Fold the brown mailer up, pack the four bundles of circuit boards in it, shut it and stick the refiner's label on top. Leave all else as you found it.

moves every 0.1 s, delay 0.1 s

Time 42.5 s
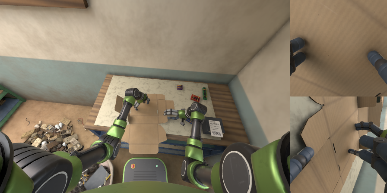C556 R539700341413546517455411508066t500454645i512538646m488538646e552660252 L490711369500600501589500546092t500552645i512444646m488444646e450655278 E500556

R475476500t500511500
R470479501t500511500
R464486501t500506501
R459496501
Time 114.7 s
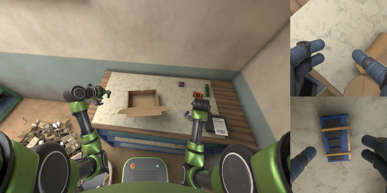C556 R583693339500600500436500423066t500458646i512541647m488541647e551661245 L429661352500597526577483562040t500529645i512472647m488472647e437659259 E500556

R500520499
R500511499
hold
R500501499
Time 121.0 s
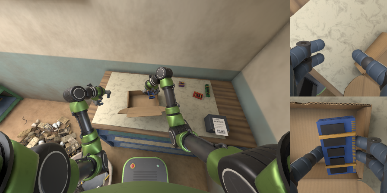C556 R507675372501599512599497514039t500472645i512529647m488529647e542649289 L429661352500597526577483562040t500529645i512472647m488472647e437660259 E500556

R495556492494504501500
R500552495
R501538497t500515496m500486496
R501522498
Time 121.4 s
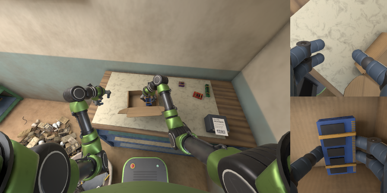C556 R503693368500600499600500506039t500473645i512529647m488529647e541651286 L429661352500597526577483562040t500529645i512472647m488472647e437659259 E500556

hold
hold
hold
R501499499
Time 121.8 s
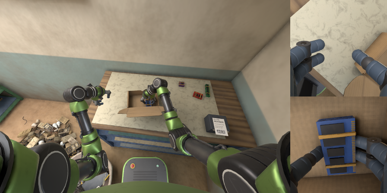C556 R503699368500600500600500506039t500472645i512529647m488529646e542651285 L429661352500597526577483562040t500529645i512472647m488472647e437660259 E500556

hold
hold
hold
R501498499
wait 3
Rt500512497i500490497m500489497
Rt500504499i500496499m500496499
Rt500499500i500501500m500501500
Rt500498500i500502500m500502500
Rt500497500i500503500m500503500
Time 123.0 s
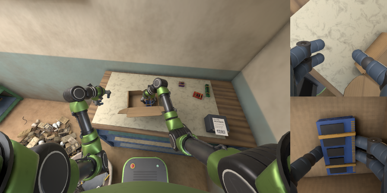C556 R504698368500600500600500506042t500471645i512530646m488530646e542651285 L429661352500597526577483562040t500529645i512472647m488472647e437660259 E500556

Rt500496500i500504500m500504500
Rt500495500
hold
hold
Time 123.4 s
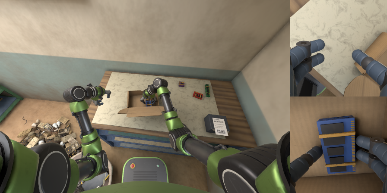C556 R504698368500600500600500506050t500467645i512533647m488533646e542651285 L429661352500597526577483562040t500529645i512472647m488472647e437660259 E500556

hold
R501498499
R501492499
R500484499
R500472499
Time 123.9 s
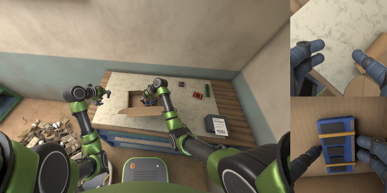C556 R504698368500600500600500506052t500465645i512534647m488534646e542651285 L429661352500597526577483562040t500529645i512472647m488472647e437660259 E500556

R500463499
R501457499
R501454500
R501453500
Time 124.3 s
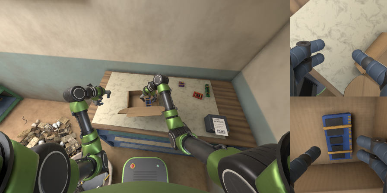C556 R504687368500600500600500506052t500465645i512534647m488534646e541650287 L429661352500597526577483562040t500529645i512472647m488472647e437660259 E500556

R500456499
R500468499
hold
hold
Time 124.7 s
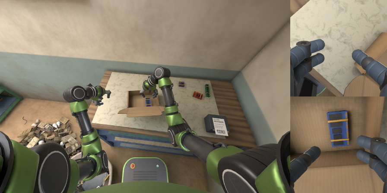C556 R504673368500600500600500506052t500465645i512534647m488534646e541648290 L429661352500597526577483562040t500529645i512472647m488472647e437660259 E500556

R501498499
hold
hold
B500496500
B499483500
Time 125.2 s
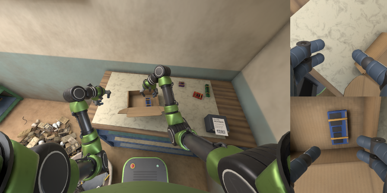C556 R504672368500600500600500506052t500465645i512534647m488534646e540648291 L429661352500597526577483562040t500529645i512472647m488472647e437660259 E500556

B499467500
B498454500
B498450499
B498453499
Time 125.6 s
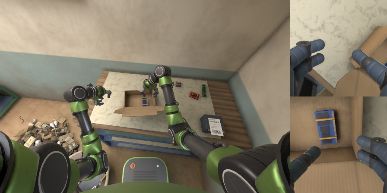C556 R506672368500600500600500506052t500465645i512534647m488534646e544648291 L431661352501597526577483562040t500529645i512472647m488472647e440660259 E500556

B499465500
B500483500
hold
hold
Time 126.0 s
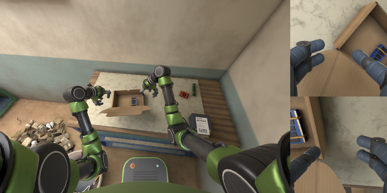C556 R502672368499600500600501506053t500465645i512534647m488534646e536648291 L427660352499597526577484562040t500529645i512472647m488472647e433659259 E500556

hold
hold
hold
hold
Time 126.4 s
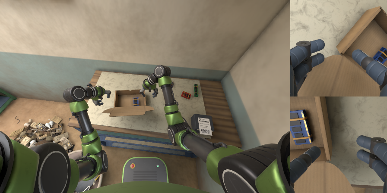C556 R505672368500600500600500506053t500465645i512534647m488534646e543648291 L430661352501597526577483562040t500529645i512472647m488472647e439660259 E500556

hold
hold
hold
hold
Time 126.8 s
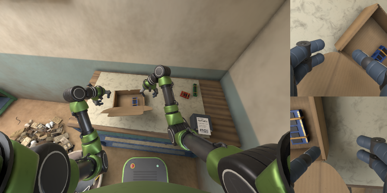C556 R503672368500600500600500506053t500465645i512534647m488534646e540648291 L429661352500597526577483562040t500529645i512472647m488472647e436660259 E500556

hold
hold
R506500510507495499500t500497500i500503500m500503500
R511500522515489498500t500489500i500511500m500511500 L500499499
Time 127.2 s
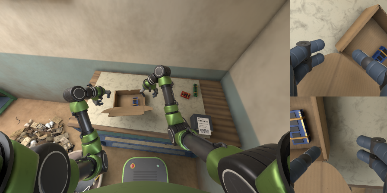C556 R504672368500600500600500506053t500465645i512534647m488534646e541648291 L429661352500597526577483562040t500529645i512472647m488472647e437660259 E500556

R517500535524482496500t500488500i500512500m500512500
R520498543529478495500 L500499499500500501500
R522495546532475493500
R522492546533474491500t500499500
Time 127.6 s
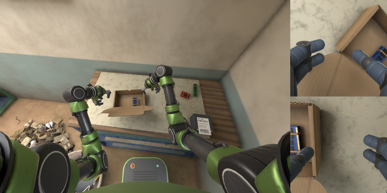C556 R508672378502598521597494521074t500454645i512545647m488545647e542648291 L429661352500597526577483562040t500529645i512472647m488472647e437660259 E500556

R521488544534473489500
R520486542533472488500 L500499499
R518484538532471486500
R516483535530471485500
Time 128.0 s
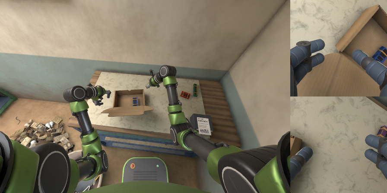C556 R515669394500583556586471543077t500453645i512546647m488546646e544648291 L429661352500597526577484562040t500529645i512472647m488472647e437659259 E500556

R515482530529470483500
R513482527528470482500
R512482522527470481500
R510483518526470480500
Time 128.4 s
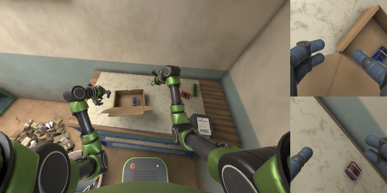C556 R520663406490561578561441554077t500453645i512546647m488546646e546649291 L429661352500597526577484562040t500529645i512472647m488472647e437659259 E500556

R509485514525470479500
R508487510524469477500
R508489506522469476500
R508492503521469475500
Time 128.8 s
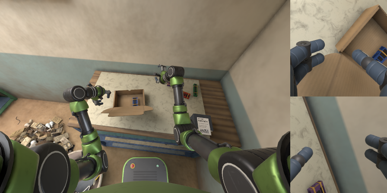C556 R523658412473542587526416548077t500453645i512546647m488546646e548649290 L429661352500597526577484562040t500529645i512472647m488472647e437659259 E500556

R508495500519470474500
R508498497518470473500
R510502494516470472500
R512505492515469471500
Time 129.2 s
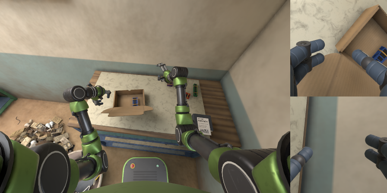C556 R525655412454533583486406530077t500453645i512546647m488546646e550649290 L429661352500597526577484562040t500529645i512472647m488472647e437659259 E500556

R514509490513469470500
R516511488512469470500
R519514486510470469500
R521516485509470469500
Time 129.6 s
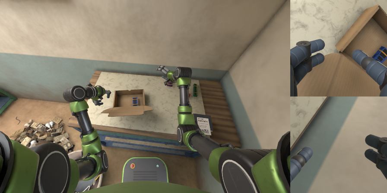C556 R528658409439539569449414504077t500453645i512546647m488546646e552650290 L429661352500597526577484562040t500529645i512472647m488472647e437659259 E500556

R525518484507470468500
R528520483506470467500
R533521482504471467500
R537521482503471467500
